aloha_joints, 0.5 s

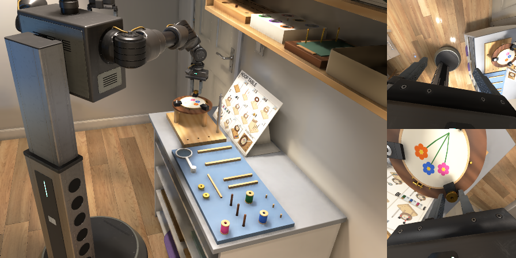R joints 88 -3 -137 35 -57 36 -53, 680 -160 161, 0 0 -100, -21 98 0, 34. L joints 143 31 -117 122 -68 39 -157, 420 222 498, 0 0 -100, 42 -91 0, 110. Torso joints 845. Base. Camera -809 -1058 930, 74 45 -50, 54 -84 5
[2.500, 0.543, -2.046, 2.130, -1.195, 0.683, -2.749, 1.00, 1.543, -0.058, -2.388, 0.614, -1.001, 0.620, -0.917, 0.31, 0.845, 0.000, 0.000, 0.000]

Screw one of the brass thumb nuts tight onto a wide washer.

[2.499, 0.543, -2.046, 2.131, -1.194, 0.682, -2.748, 1.00, 1.549, -0.058, -2.404, 0.631, -0.982, 0.622, -1.997, 0.31, 0.846, 0.000, 0.000, 0.000]
